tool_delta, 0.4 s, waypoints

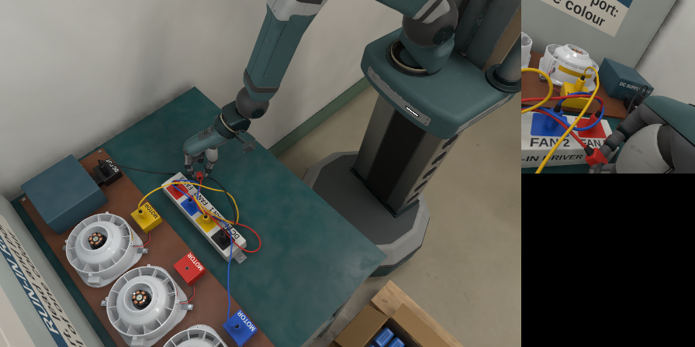R -160 858 537, -13 95 -27, -98 -16 -8, 1, tips 15 35 124, 17 58 125, 6 44 64. Camera 914, -1 85 53, 100 1 0

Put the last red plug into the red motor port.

R493499498500499501499t501515494i502485494m500501498
